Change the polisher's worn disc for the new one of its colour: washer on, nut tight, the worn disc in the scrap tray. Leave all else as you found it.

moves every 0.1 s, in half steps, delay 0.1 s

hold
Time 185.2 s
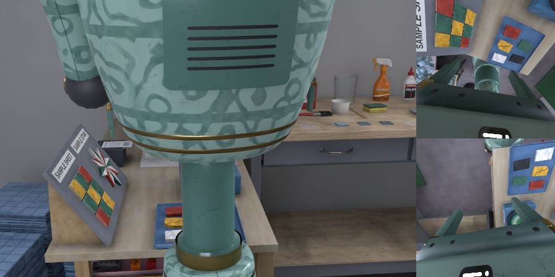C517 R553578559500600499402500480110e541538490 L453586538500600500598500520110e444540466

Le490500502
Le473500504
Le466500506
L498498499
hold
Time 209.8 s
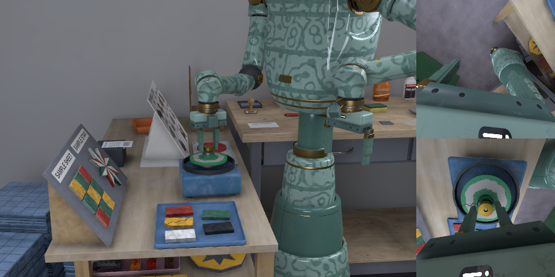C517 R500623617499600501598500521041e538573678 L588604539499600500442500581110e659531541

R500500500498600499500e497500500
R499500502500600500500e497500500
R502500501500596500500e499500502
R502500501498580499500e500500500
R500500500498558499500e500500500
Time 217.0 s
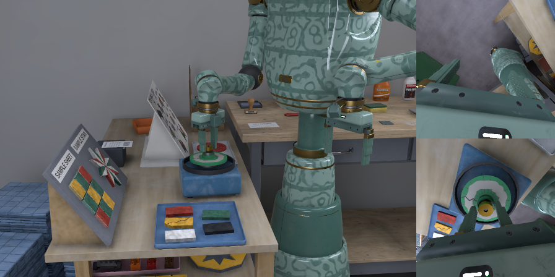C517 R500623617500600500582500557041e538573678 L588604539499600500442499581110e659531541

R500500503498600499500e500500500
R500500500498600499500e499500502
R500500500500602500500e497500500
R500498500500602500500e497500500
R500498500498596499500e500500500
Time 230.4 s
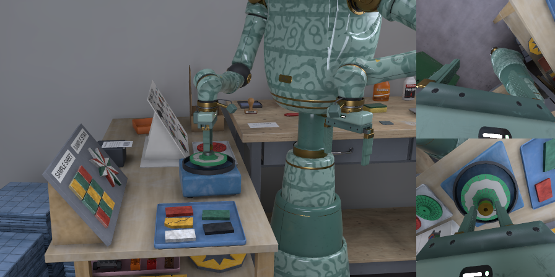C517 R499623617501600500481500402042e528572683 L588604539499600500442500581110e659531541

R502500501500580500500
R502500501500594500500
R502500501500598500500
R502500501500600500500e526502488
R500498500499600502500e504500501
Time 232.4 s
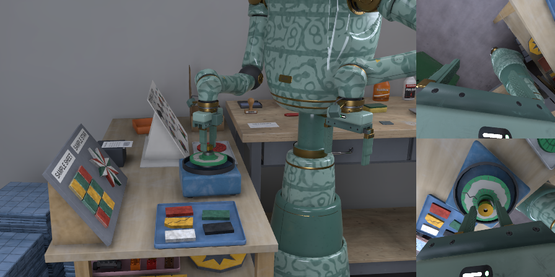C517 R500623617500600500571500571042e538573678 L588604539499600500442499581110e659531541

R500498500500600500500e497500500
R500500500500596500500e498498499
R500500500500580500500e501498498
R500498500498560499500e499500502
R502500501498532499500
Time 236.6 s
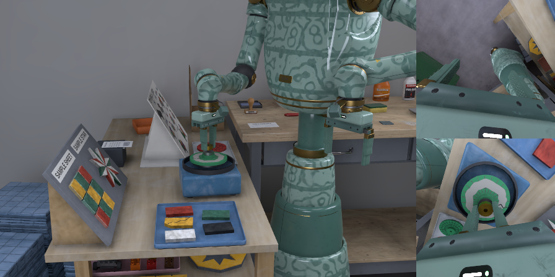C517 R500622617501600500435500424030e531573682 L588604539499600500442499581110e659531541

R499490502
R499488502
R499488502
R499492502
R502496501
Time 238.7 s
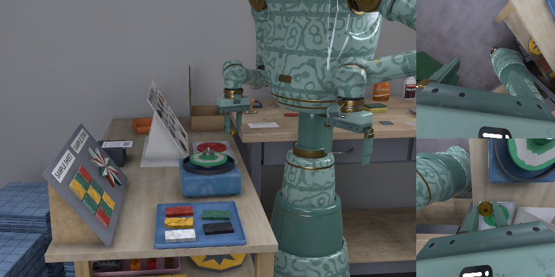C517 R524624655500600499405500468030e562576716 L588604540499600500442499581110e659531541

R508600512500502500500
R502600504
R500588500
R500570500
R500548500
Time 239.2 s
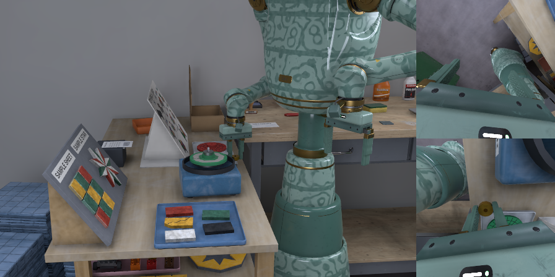C517 R525649657501600500405500469030e569576711 L588604539499600500442500581110e659531541

R500532500
R500524500
R500520500500500500519
R500512500
hold
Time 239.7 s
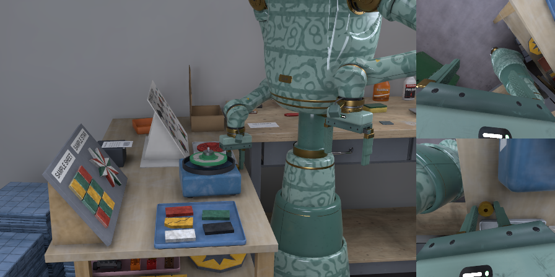C517 R525656657500600499405500469049e568576708 L588604539499600500442500581110e659531541

hold
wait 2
R502478501
R502452501500498500500
R500426500500492500500
R500406500500486500503
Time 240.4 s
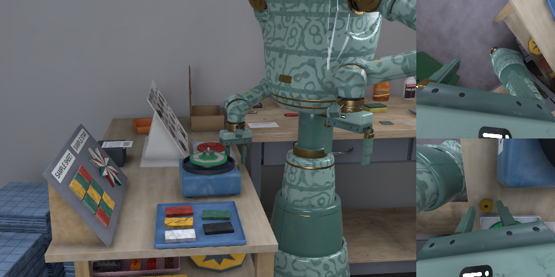C517 R525646657500600499406500467049e568576712 L588604539499600500442499581110e659531541

R498396499500484500500
R495394493500482500506
R483402473501480498500
R471418453501480498500
R455444432501482498500
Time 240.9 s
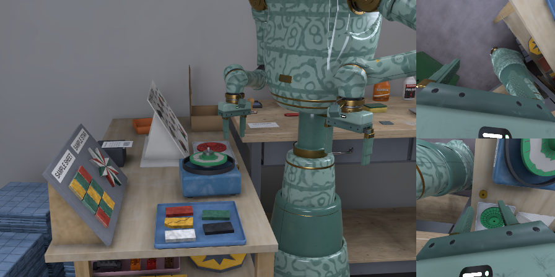C517 R521619651500600499413499451055e552577715 L588604540499600500442500581110e659531541

R445474419501484498503
R442484410500484500500
R443488409500482500500
R443490412498484499500
R445490419497486500500
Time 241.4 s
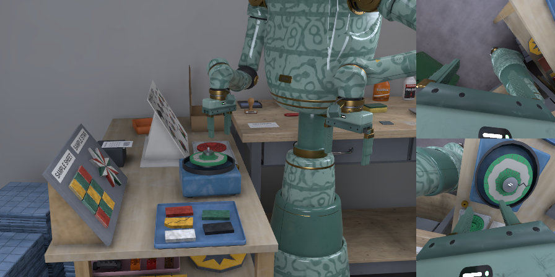C517 R506615627501600500422501438058e532575692 L588604539499600500442500581110e659531541

R459492437497488500500
R473494457499492502503
R488496480499496502500
R497498495
hold
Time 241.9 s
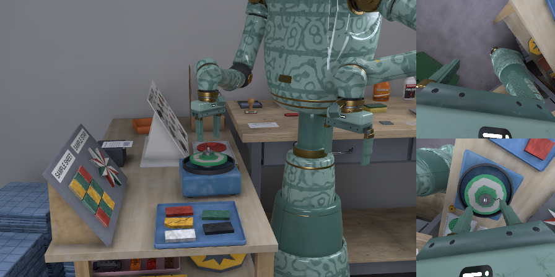C517 R500614617500600500426500433061e528572682 L588604539499600500442500581110e659531541

hold
hold
hold
R502518501500500500492
R502536504500500500490
R502540504
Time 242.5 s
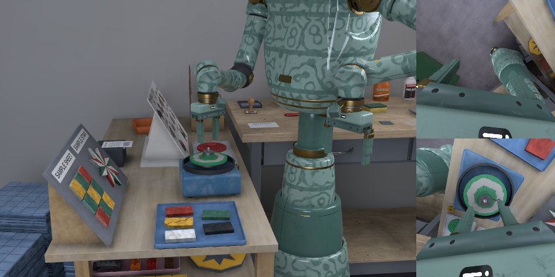C517 R500618617501600500426500433051e531572681 L588604539499600500442500581110e659531541

R500538503
R499534502
R500528500
R502516501
hold
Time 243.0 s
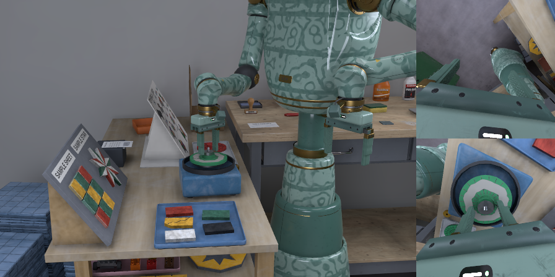C517 R500626617501600500426500433051e535573680 L588604539499600500442500581110e659531541

hold
R500500500500500500460
R500500500500500500460
R500498500500500500460
R500498500500500500490
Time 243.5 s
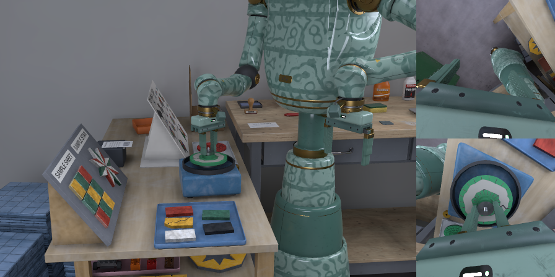C517 R500626617501600500426500433033e535573680 L588604539499600500442500581110e659531541

R500498500500500500490
R500500500500500500490
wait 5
R502484501
R502470501
R500466500
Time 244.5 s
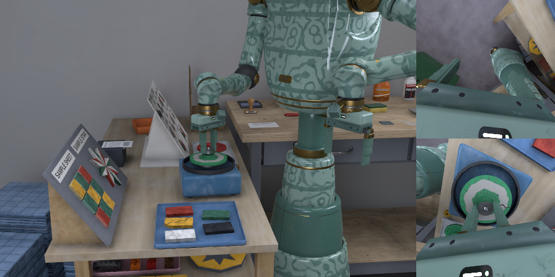C517 R500623617500600500426500433033e534573681 L588604539499600500442499581110e659531541

R500466503500502500500
R503462518500510500500
R506460536500518500500
R513476563500524500500
R515494588501528498500
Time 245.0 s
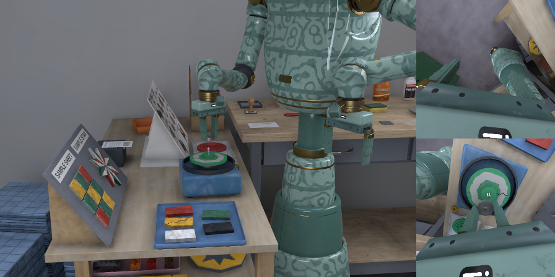C517 R501614625500600499418499443033e532574689 L588604539499600500442499581110e659531541

R518504601501530498500
R518512601501530498500
R516528596500528500500
R514548587502526501500
R512574561503516500500
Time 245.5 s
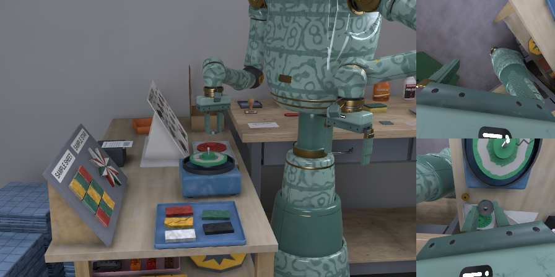C517 R505620651500600499406500466033e546577709 L588604540499600500442499581110e659531541

R506594534
R501602514502502501500
R502602504
R502588501
R502570501
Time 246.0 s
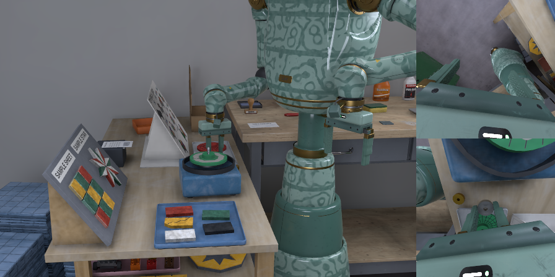C517 R506646655500600500405500469033e557578704 L588604539499600500442500581110e659531541

R503550500
R501534498
R500524500
R500520500500500500520
R500512500
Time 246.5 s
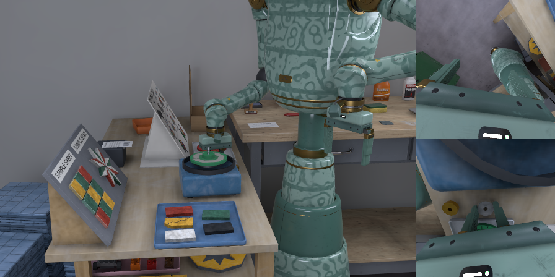C517 R506655655500600500405500469033e557578701 L588604539499600500442500581110e659531541

hold
R502500501
hold
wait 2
R500478500
R500454500500502500503
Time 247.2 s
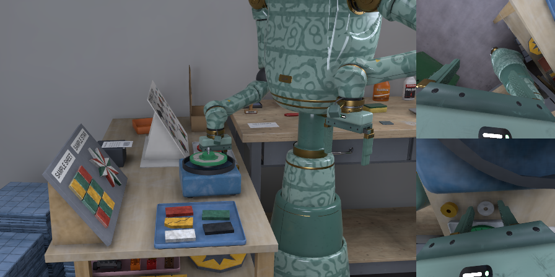C517 R506654655500600500405500469053e557578701 L588604539499600500442499581110e659531541

R499432502500514500500
R500412500500526500500
R500402500500530500500
R500402497498532499504
R497410487498534499500
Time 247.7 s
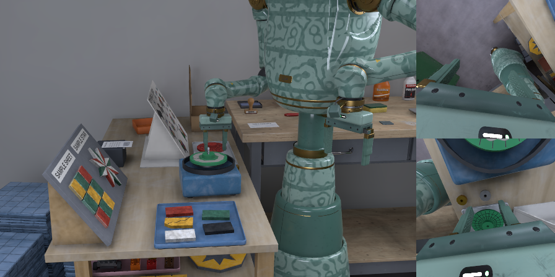C517 R506631655500600499400500491060e558578705 L588604539499600500442499581110e659531541

R496424473501534498500
R491442448501536498500
R486462426500536500504
R484478409500534500500e462494427
R485490402500532500500e450490432
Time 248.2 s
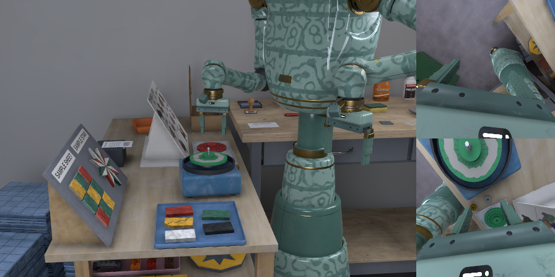C517 R503617639500600500403500524064e550577692 L588604539499600500442500581110e659531541

R484496404498530499500e444486439
R483496411498528499503e447482445
R486496432499522502500e459482458
R491498454499514502500e473488473
R498498477497506500500e487494487
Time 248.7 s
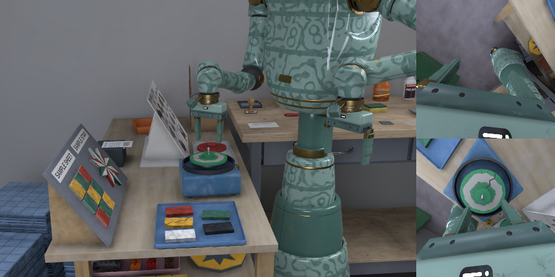C517 R500617618499600500411499546067e538573678 L588604539499600500442500581110e659531541

hold
hold
R500500500500500500500
R500500500
R500504500500500500494
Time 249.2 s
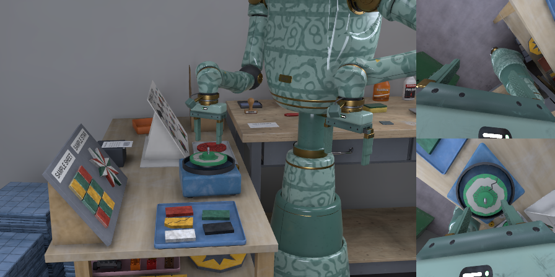C517 R500617617500600500412500547067e537573678 L588604539499600500442500581110e659531541

R500520503
R502534501500500500497e506502502
R500540500e499502507
R499540502e502502504
R499536502e500502503
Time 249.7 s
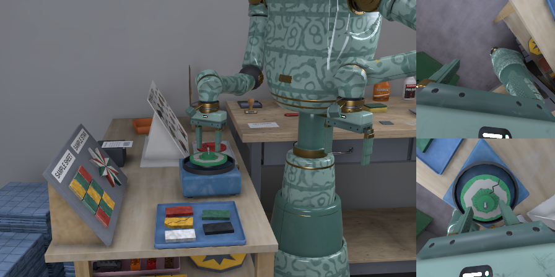C517 R500625617500600500412500547058e538573678 L588604539499600500442500581110e659531541

R500528500e502500501
R500514500e502500501
hold
hold
R500500500500500500460
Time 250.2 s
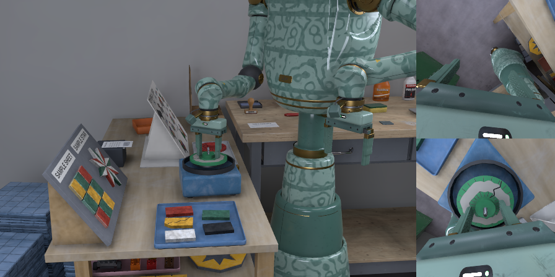C517 R500629617499600500412500547058e538573678 L588604539499600500442499581110e659531541

R500500500500500500460
R500498500500500500460
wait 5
R500498503
hold
hold
R500498500
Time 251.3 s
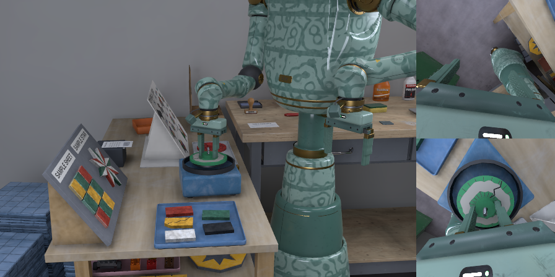C517 R500629617500600500412500547041e538573679 L588604539499600500442500581110e659531541

hold
R500496500
R500484500
R500472500
R500466500
R502464501
R502464501
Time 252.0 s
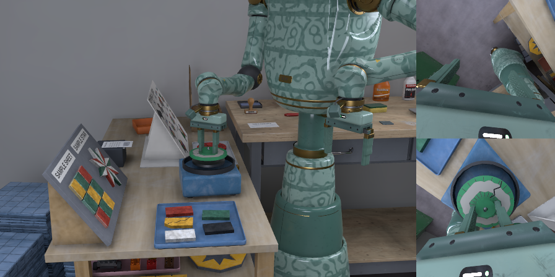C517 R500623617499600500412500547041e536573680 L588604539499600500442499581110e659531541

R499462502500502500500
R499456504500508500500
R498450512499516502500
R491450529499524502500
R485454550500530503500
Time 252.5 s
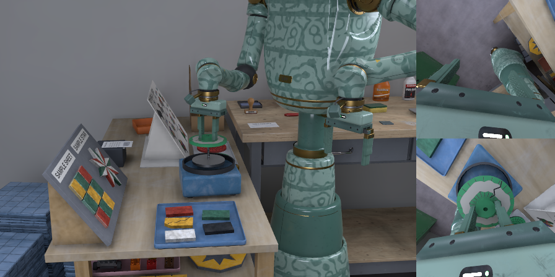C517 R499611619498600499416499554041e531573683 L588604539499600500442499581110e659531541

R481462570500534503500
R478472583500536503500
R476476589500536503500e483502577
R475478593500536503500e488498578
R475478593499534504500e494496576
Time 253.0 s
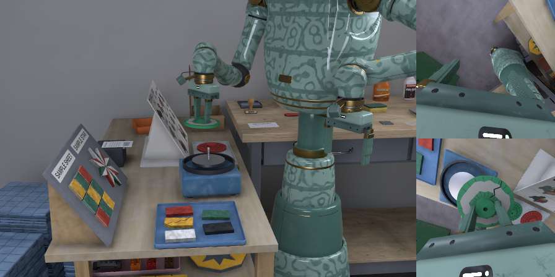C517 R493602640495600499438497579041e526574702 L588604539499600500442499581110e659531541

R475478593499534504500e499494574
R475478593497536503500e502492569
R472478594497536503500e502488569
R472478594499536504500e502486569
R471478595499536504500
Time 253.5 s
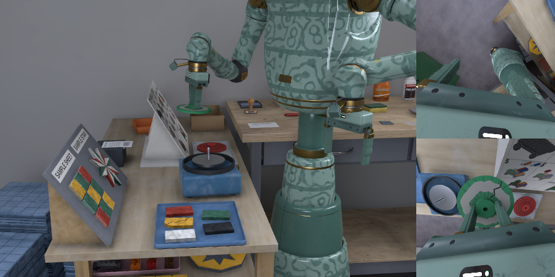C517 R485596665491600499468498595041e527571721 L588604539499600500442499581110e659531541

R470478592499536502500
R470478592499536502500
R469476594500534503500
R466476594500536503500
R466476594499536502500
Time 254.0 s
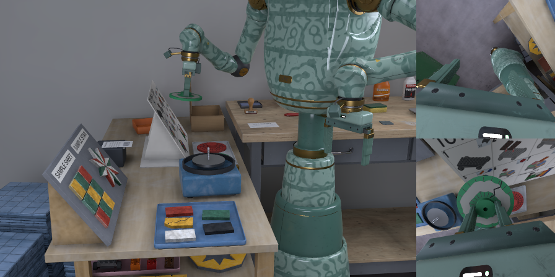C517 R477590690488599500501500600041e531568733 L588604539499600500442499581110e659531541

R466476594499536502500
R465476593500536503500
R465476590500536503500
R465474590499536502500
R465476590499536502500
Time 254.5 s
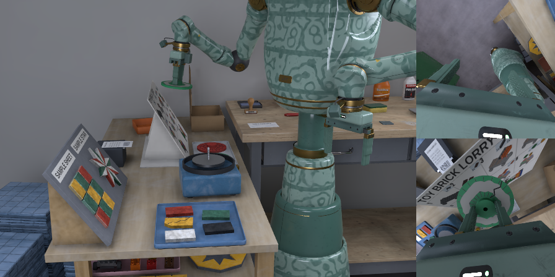C517 R467583715487599503535502594041e529563741 L588604539499600500442499581110e659531541

R465478590499536504500
R463478592499536504500
R465480590499534502500
R465482590499534502500
R463484592499536504500
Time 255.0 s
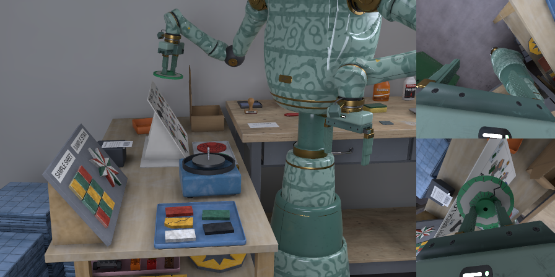C517 R456577739487599505564505577041e524559744 L588604539499600500442499581110e659531541

R462488590499536504500
R463492589499536504500e459484490
R462494590499536504500
R460496592499536504500
R462500590499534504500
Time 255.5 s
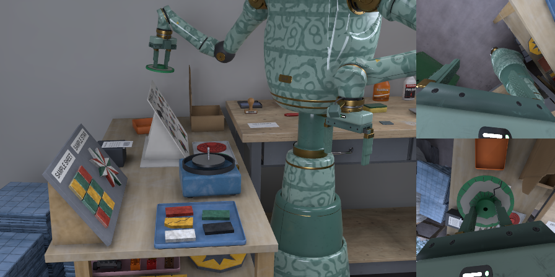C517 R445575764485599507586509550041e511554740 L588604539499600500442500581110e659531541

R462502590499534504500
R460502589499536504500
R460500589499536504500
R462500583499532504500
R469500565499526504500
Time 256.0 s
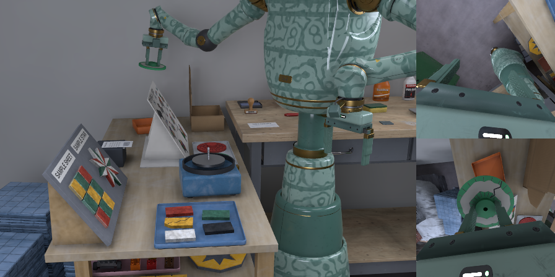C517 R433575789485598509597513519041e494536740 L588604539499600500442499581110e659531541

R479498545502518504500
R489498522
R496498507502502501500
hold
hold
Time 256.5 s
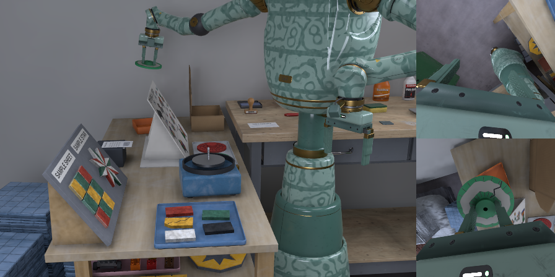C517 R429575797484598510598516508041e492528743 L588604539499600500442500581110e659531541

hold
hold
hold
R501500498
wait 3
R500500500 L500502500
R501508498e497508495 L500510500e497500495
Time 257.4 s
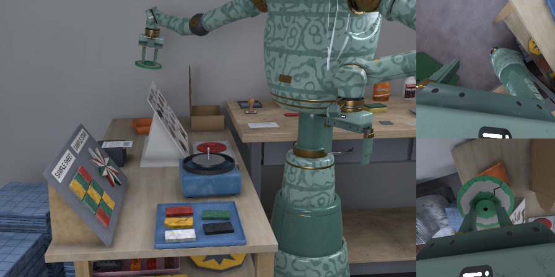C517 R429576797484598510598516508041e492528743 L588604540499600500442500581110e659531541

R501518498e492520491 L503520500e496506489
R500528500e489528488 L501528498e498516490
R500536500e489534488 L500538500e496526492
R500544500e490538490 L500546500e495534493
R500548500e492540491 L501550498e495538496
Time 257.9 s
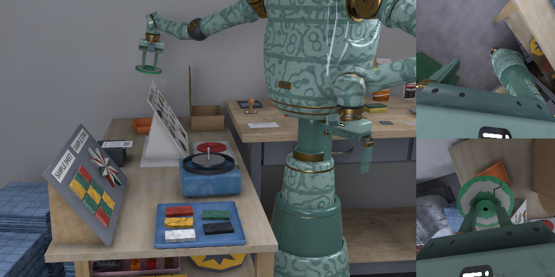C517 R430584797484598510598516508041e489536740 L588612540499600500442500581110e658536539

R500544500e491538492 L500544500e497536495
R500542500501500498500e492540494 L500542500e497534495
R501540498e492542494 L502542501e497534495
R501540498e494542492 L502542501e497534495
R500540500e492540494 L501540498e497534495
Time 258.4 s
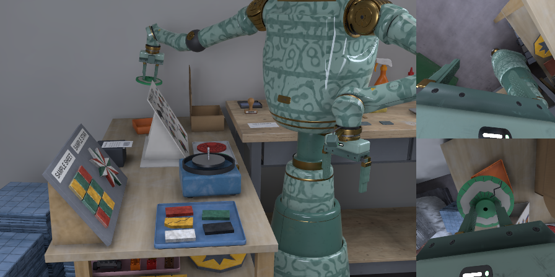C517 R429596797484598511599515508041e487548738 L588625540499600500442500581110e657546538

R500542500e492540494 L501542498e497536495
R500538500e492540494 L500540500e497534495
R502538501e492540494 L500540500e495534493
R503540500e492542494 L502542501e495536493
R501540498e492542494 L502540501e497534495
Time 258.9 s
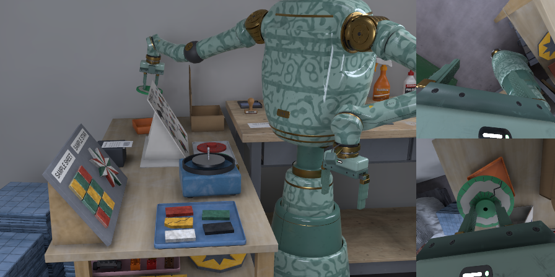C517 R429608797484598511599515508041e485559736 L588637540499600500442500581110e656556536

R500538500e492538494 L501540498e497534495
R500538500e492538494 L501540498e495534493
R500536500e492538494 L500536500e495530493
R500538500e491538492 L502538501e495532493
R500538500e489540491 L500540500e495532493
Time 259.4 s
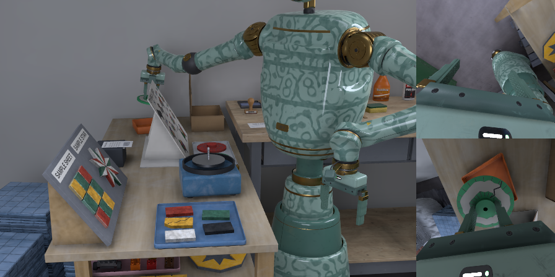C517 R429619797484598511599515508041e483570734 L588648540499600500442500581110e655565535

R502538501e489540491 L500540500e494532492
R502538501e489538491 L500538500e494530492
R503532500e486536491 L500532500e495526491
R501520498e486528491 L501522498e495516491
R500512500e491514495 L501514498e497508495
